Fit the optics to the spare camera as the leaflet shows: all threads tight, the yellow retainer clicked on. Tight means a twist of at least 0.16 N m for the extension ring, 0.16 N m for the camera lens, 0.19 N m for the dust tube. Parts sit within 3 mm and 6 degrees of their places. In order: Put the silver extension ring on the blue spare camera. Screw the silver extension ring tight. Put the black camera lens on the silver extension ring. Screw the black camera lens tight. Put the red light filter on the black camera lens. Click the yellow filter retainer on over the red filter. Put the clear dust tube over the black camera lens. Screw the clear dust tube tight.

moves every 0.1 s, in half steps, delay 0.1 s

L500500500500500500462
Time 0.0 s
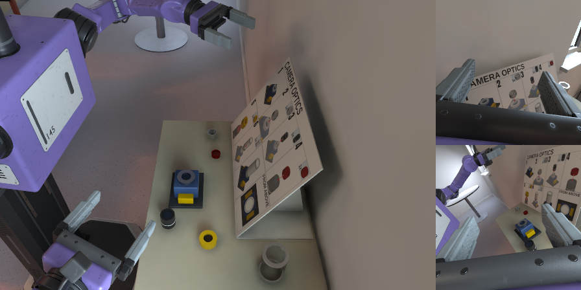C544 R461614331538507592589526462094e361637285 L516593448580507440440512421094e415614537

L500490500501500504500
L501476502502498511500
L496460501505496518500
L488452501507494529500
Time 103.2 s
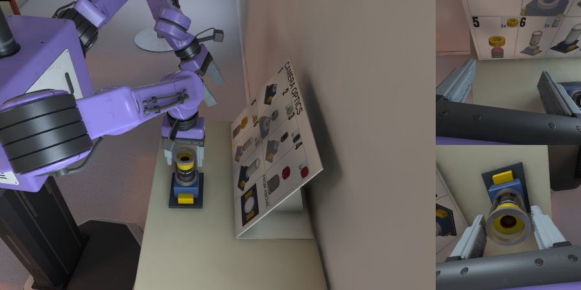C544 R481653394500600500400500498066e446565325 L501636444552585489478500402094e438583527

R500500500500364500500
R500500500500364500500
R500500500500366500500e501502497
R500500500500364500500
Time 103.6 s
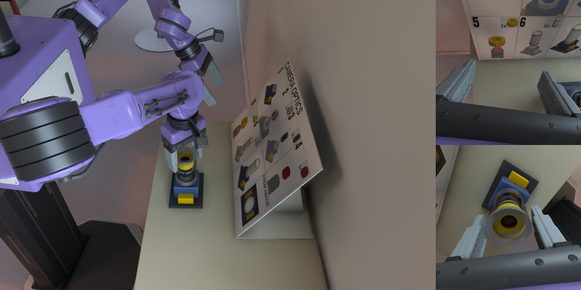C544 R481653394500600500430500428066e447567324 L501636444552585489478500402094e438583527

R500500500502364499500
R500500500502364499500
R500500500502364499500
R499500498499364498500
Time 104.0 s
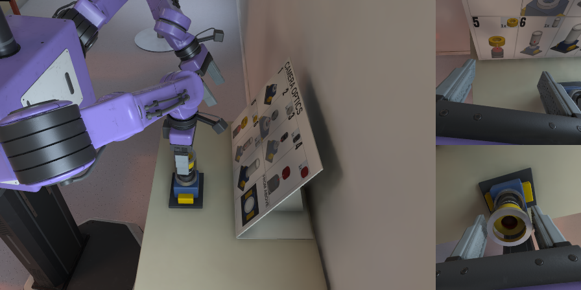C544 R481653394500600500501500400066e447568324 L501636444552585489478500402094e438583527

R500500500499364498500
R500500500499364498500
R500500500500364500500
R500500500500364500500
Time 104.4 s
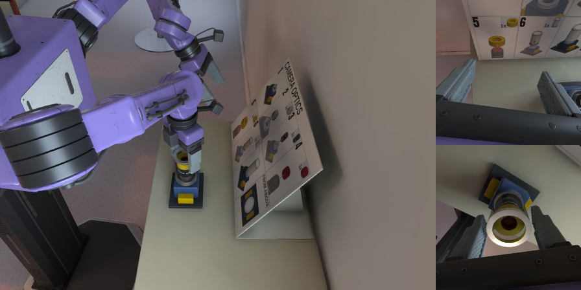C544 R481653394501600500571500430066e447569323 L501636444552585489478500402094e438583527

R500500500500364500500e500500500
R500500500500364500500
R500500500500364500500
R500500500500364500500
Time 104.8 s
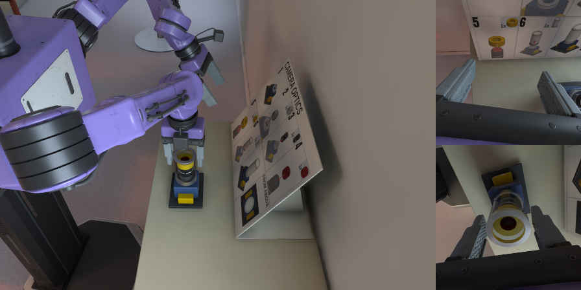C544 R481653394500600500600500501066e448569323 L501636444552585489478500402094e438583527

R500500500500366500500
R499500498500366500500
R499498498500364500500
R500498500500364500500
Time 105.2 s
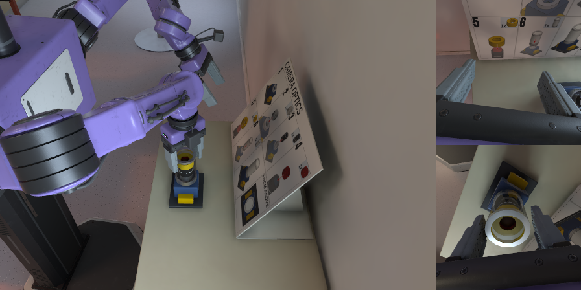C544 R481653394500600500570499571066e448570322 L501636444552585489478500402094e438583527

R500500500500364500500
R500500500499364498500
R500500500499364498500
R500500500499372498500e499496506
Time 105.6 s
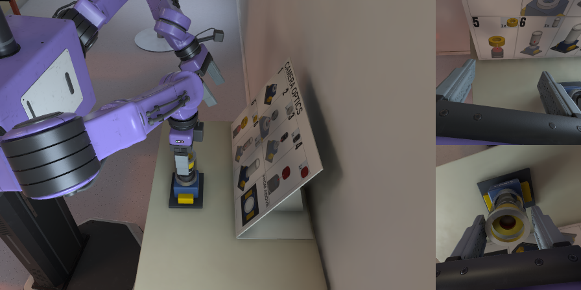C544 R481653394500600501499499600066e448571322 L501636444552585489478500402094e438583527

R500500500498408501500
R500500500498450501500
hold
hold
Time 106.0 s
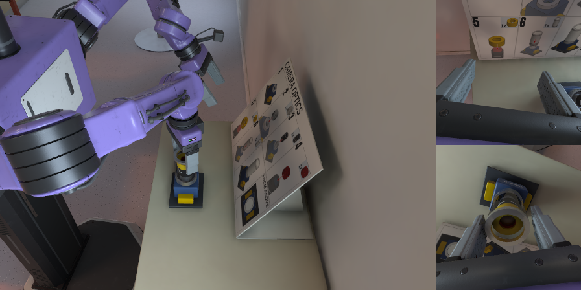C544 R481653394500600500451500587066e448570322 L501636444552585489478500402094e438583527

hold
R500500500500520500485
R500500500500542500500
R500500500500578500500
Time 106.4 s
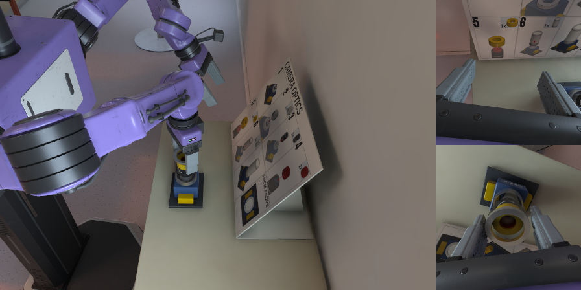C544 R481653394500600500455500589056e448570322 L501636444552585489478500402094e438583527

R498500501500606500500
R498500501502626499500
R498500501502634499493
R498500501500636500500
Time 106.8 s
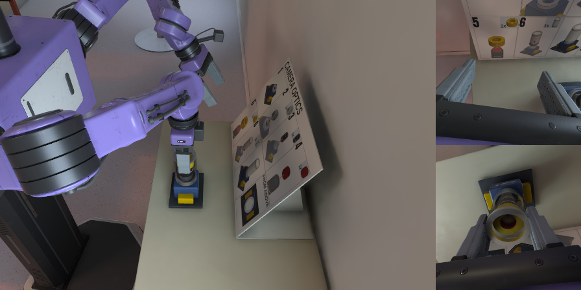C544 R481653394500600500513500599056e448570322 L501636444552585489478500402094e438583527

R498500501500636500504
R499500503500636500500e499494503
R499500503500636500500
R499500503500636500500
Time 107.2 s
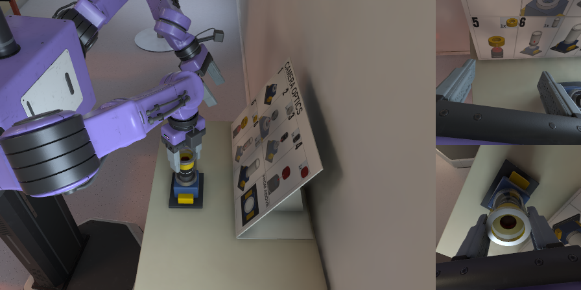C544 R481653394500600500579500561056e448570322 L501636444552585489478501402094e438583527

R499500503500636500500
R499500503500636500500
R499500503500636500500
R499500503500636500500e496492505
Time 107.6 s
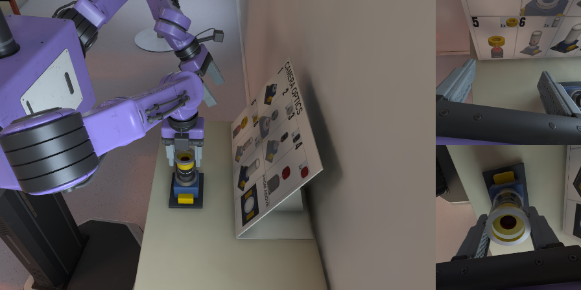C544 R481653394500600500599500487056e448570322 L501636444552585489478501402094e438583527

R501500504500636500500
R502500503500636500500
R502500503500636500500
R502500503500636500500
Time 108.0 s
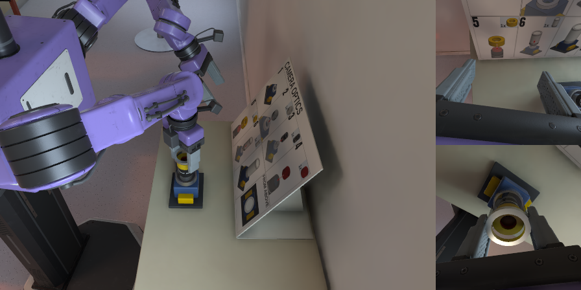C544 R481653394500600500561500421056e447569323 L501636444552585489478501402094e438583527

R502500503500636500500
R501500502500636500500
R501500502500636500500
R501500502500636500500e497490507
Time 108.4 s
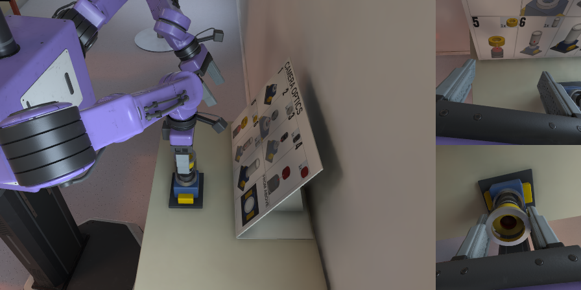C544 R480654394500600500487500401056e447568323 L501636444552585489478500402094e438583527

R503500501500636500500
R503500501500636500500
R503500501500636500500
R503500501500636500500
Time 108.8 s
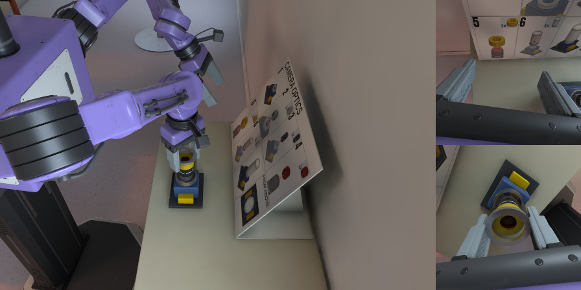C544 R481654394500600500421500439056e447567324 L501636444552585489478500402094e438583527

R500500500500636500500
R500500500500636500500
R500500500500630500500e496488508
R500500500500592500500
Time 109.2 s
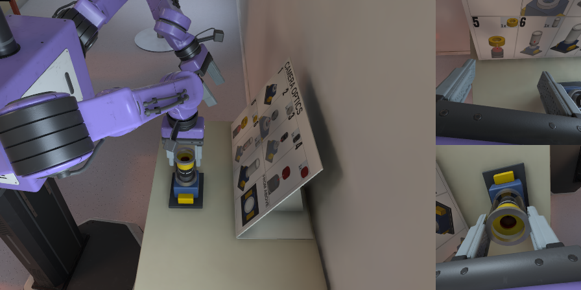C544 R481654394500600500401500513056e446566325 L501636444552585489478500402094e438583527

R500500500500550500500
hold
hold
hold
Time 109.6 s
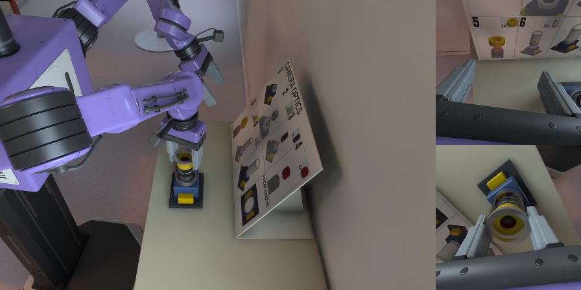C544 R481654394500600500409500542056e446565326 L501636444552585489478500402094e438583527

R500500500500482500510
R500500500500458500500
R500500500500422500500
R500500500500394500500
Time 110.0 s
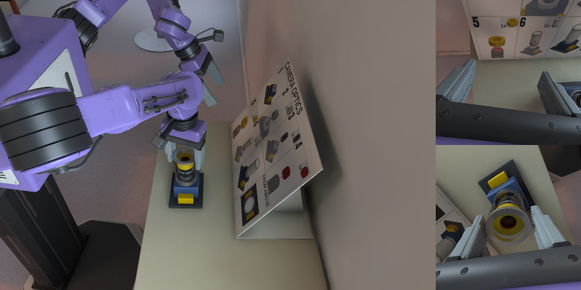C544 R481654394500600500405500530066e446565326 L501636444552585489478500402094e438583527

R500500500500374500500
R500500500500366500500
R500500500500364500500
R499500498500364500500
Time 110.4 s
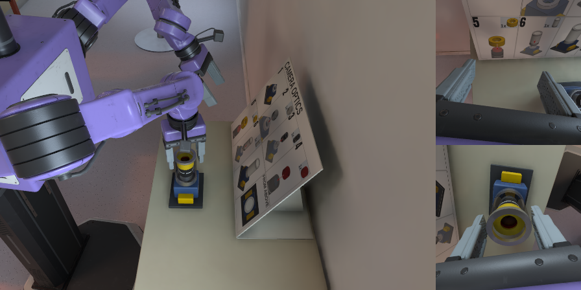C544 R481654394500600500408500461066e447566325 L501636444552585489478500402094e438583527

R499500498500364500500
R500500500500364500500
R500500500500364500500e500500500
R500500500500364500500
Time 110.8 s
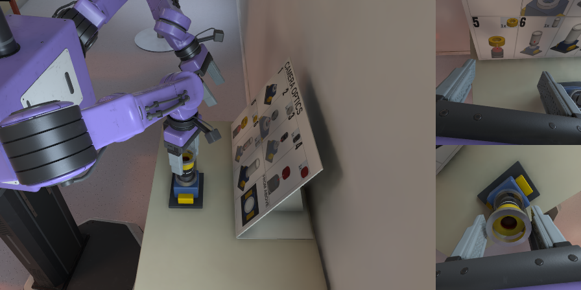C544 R481654394500600500463500407066e447568324 L501636444552585489478500402094e438583527

R500500500500364500500
R498498501500364500500
R500498500502364499500
R500500500502364499500
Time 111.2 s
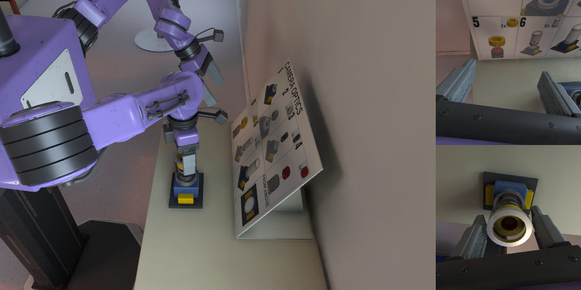C544 R481654394500600500539500408066e448568324 L501636444552585489478500402094e438583527

R500500500500364500500
R500500500500366500500
R500500500500366500500
R500500500500364500500
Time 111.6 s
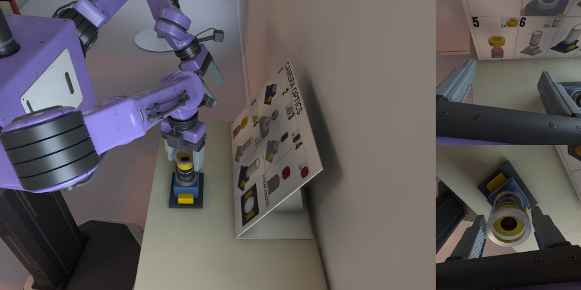C544 R481654394500600500593500462066e448569323 L501636444552585489478500402094e438583527

R499500498500364500500
R499500498500364500500
R500500500500364500500e498498501
R500500500500364500500
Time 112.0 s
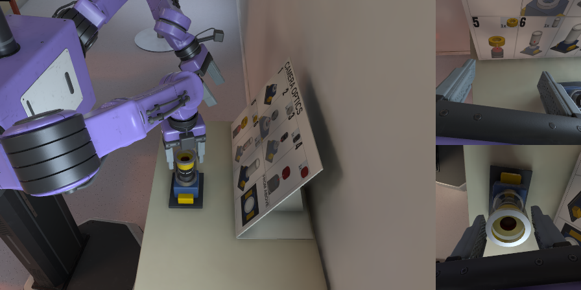C544 R481654394500600500592500539066e448570322 L501636444552585489478500402094e438583527

R500500500500364500500
R500500500500364500500
R500500500500364500500
R500500500500364500500
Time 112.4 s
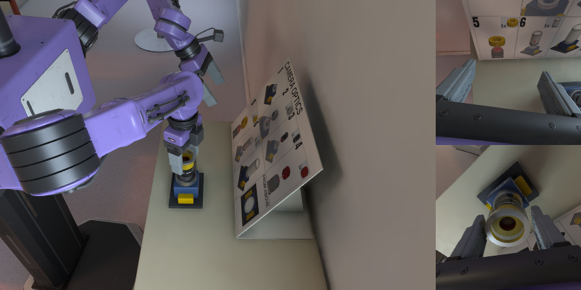C544 R481654394500600500538500593066e448570322 L501636444552585489478500402094e438583527

R500500500500364500500
R500500500500372500500
R500500500500408500500
R500498500500450500500
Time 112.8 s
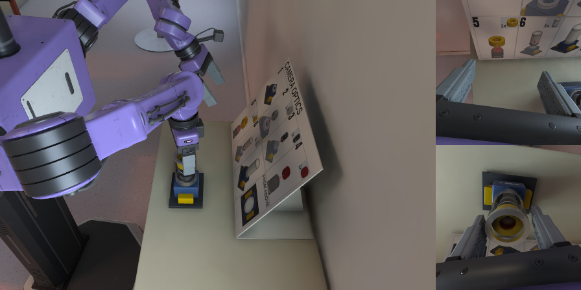C544 R481654394500600500463500593066e448571322 L501636444552585489478500402094e438583527

hold
hold
R500500500
hold
R500500500500510500485
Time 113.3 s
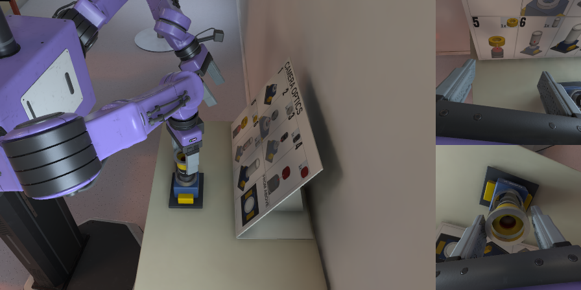C544 R481654394500600500451500587066e448571322 L501636444552585489478500402094e438583527

R500500500500528500500
R500500500500558500500
R498500501500590500500e498494504
R501500502500616500500
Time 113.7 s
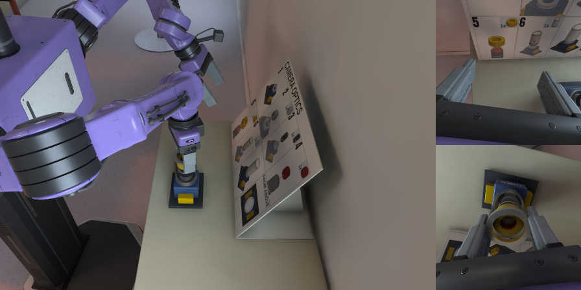C544 R481654394500600500469500595055e448571322 L501636444552585489478501402094e438583527

R501500502500628500494
R501500502500632500500
R501500502500632500500
R501500502500634500500
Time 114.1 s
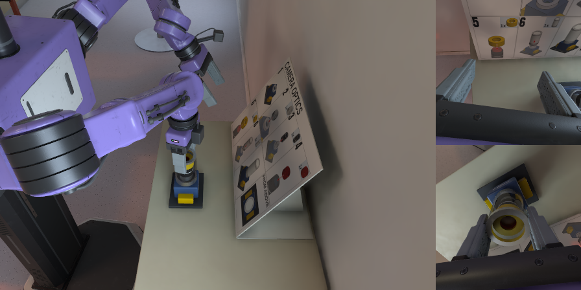C544 R481654394500600500539500592055e448570322 L501636444552585489478501402094e438583527

R501500502500634500500
R501500502500634500500
R501500502500632500500e498492504
R501500502500632500500
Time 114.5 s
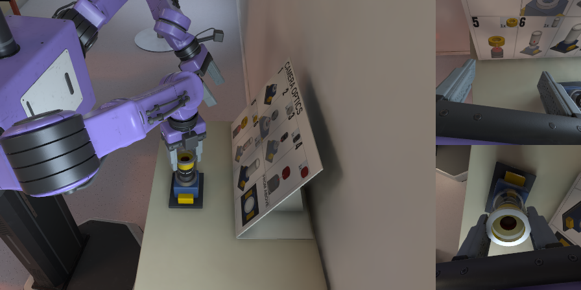C544 R481654394500600500592500539055e448570322 L501636444552585489478501402094e438583527

R501500502500632500500
R501500502500634500500
R501500502500634500500
R501500502500632500500
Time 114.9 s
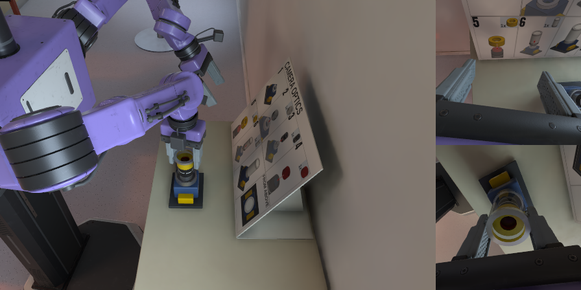C544 R481654394500600500593500464055e448569323 L501636444552585489478501402094e438583527

R501500502500632500500
R501500502500632500500
R501500502500634500500e496492505
R501500502500634500500
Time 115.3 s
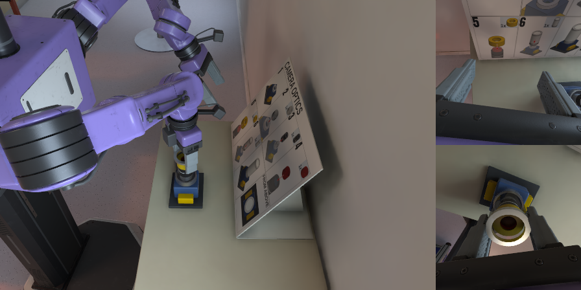C544 R481654394500600500543500410055e448569323 L501636444552585489478501402094e438583527

R501500502500634500500
R501500502500632500500
R501500502500632500500
R501500502500632500500
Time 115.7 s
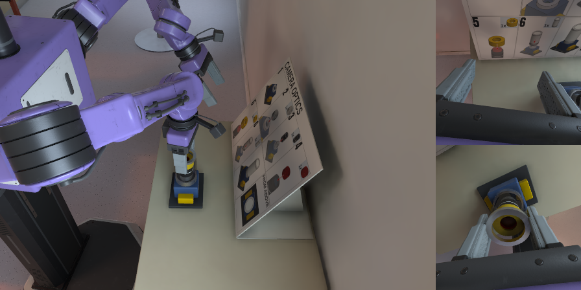C544 R481654394500600500468500405055e447568324 L501636444552585489478500402094e438583527

R501500502500632500500
R501500502500624500500
R501500502500610500500e497490507
R501500502500580500500
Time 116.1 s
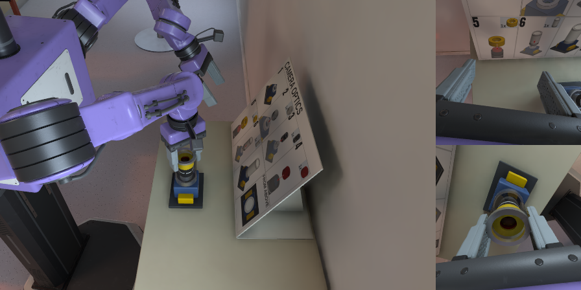C544 R481654394500600500412500452055e447567324 L501636444552585489478501402094e438583527

R501500502500548500500
hold
hold
hold
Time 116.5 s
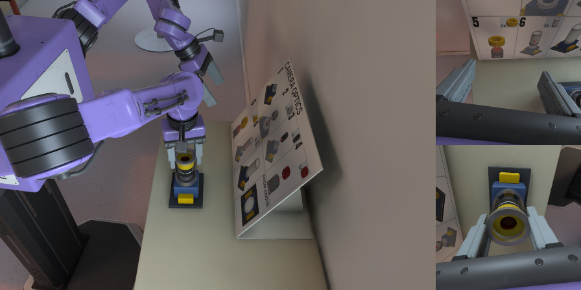C544 R481654394500600500402500478055e447566325 L501636444552585489478501402094e438583527

hold
R501500502500514500500
R501500502500530500500
R501500502500542500500
R501500502500544500500
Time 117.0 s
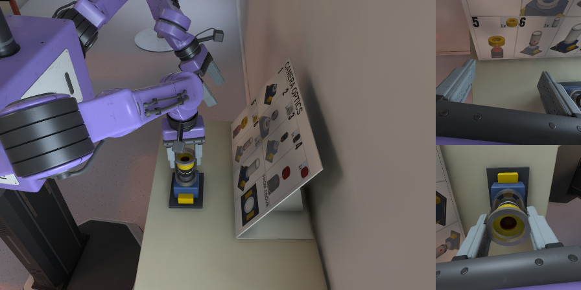C544 R481654394500600500401500487055e447566325 L501636444552585489478501402094e438583527

R501500502500532500500
hold
hold
hold
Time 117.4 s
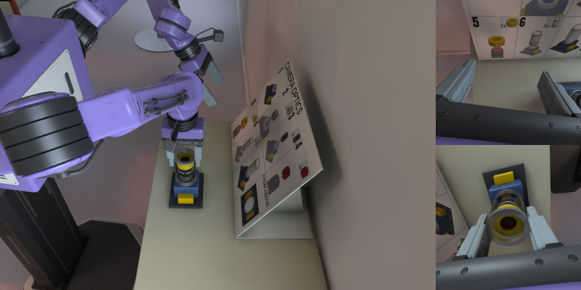C544 R481654394500600500400500504055e446566325 L501636444552585489478501402094e438583527

hold
R501500502500502500540
hold
hold
hold
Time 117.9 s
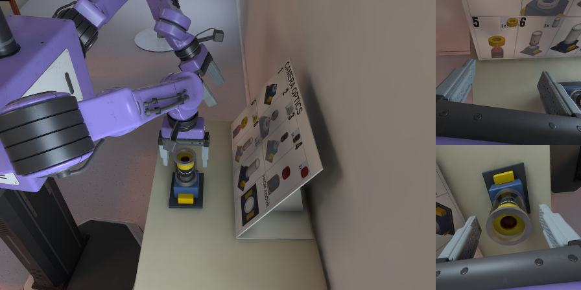C544 R481654394500600500400500504094e446566325 L501636444552585489478500402094e438583527

R500496493501494497500
R502488484500480493500
R504476471500462486500
R506464455497442481500
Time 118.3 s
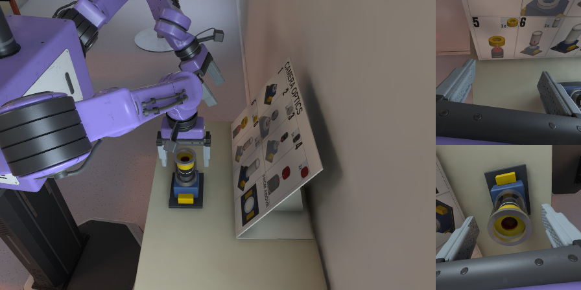C544 R481653393502600500400502499094e446565324 L501636444552585489478500402094e438583527

R508458440496428476500
R511458430491418472500
R511462423487412470500
R513466419482412469500
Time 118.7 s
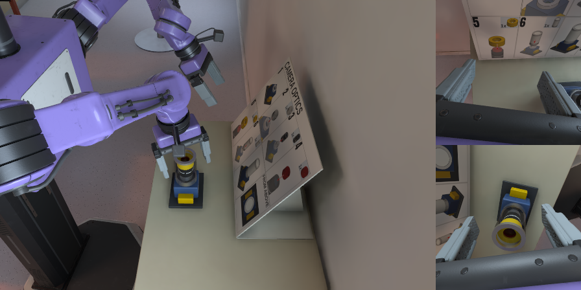C544 R483646383516599501410515459094e439561315 L501636444552585489478500402094e438583527

R512468417477412469500
R512472417475414469500
R511474416472416468500
R513478415467416469500e422500437
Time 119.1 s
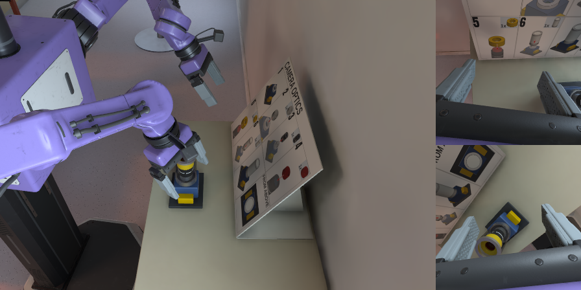C544 R485641370533594502446521418094e428559303 L501636444552585489478500402094e438583527

R511480418466422470500e422504444
R511482426465430473500e428508449
R508484440470444477500e439512459
R508488454476458482500e453510469
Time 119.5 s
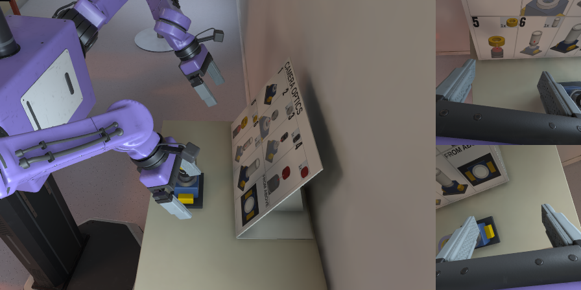C544 R487638356548588503490509401094e415560292 L501636444552585489478500402094e438583527

R504492471485472488500
R502496484491486494500
R501498494
hold
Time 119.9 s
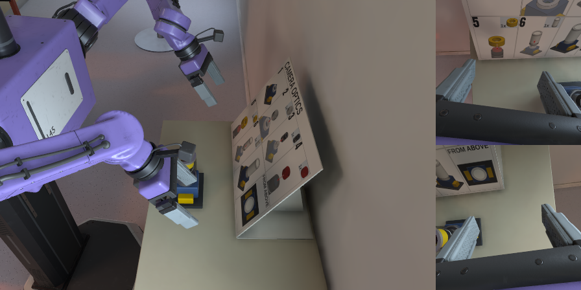C544 R487637351553585504507501400094e408562288 L501636444552585489478500402094e438583527

hold
hold
hold
hold
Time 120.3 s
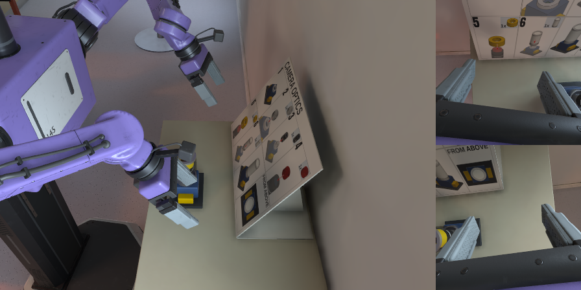C544 R487637351553585504506500400094e408562288 L501636444552585489478500402094e438583527

hold
hold
hold
hold
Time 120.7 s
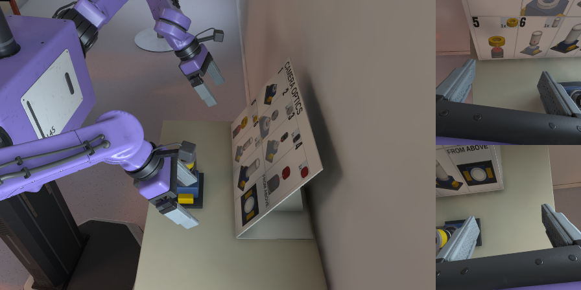C544 R487637351553585504506500400094e408562288 L501636444552585489478500402094e438583527

done
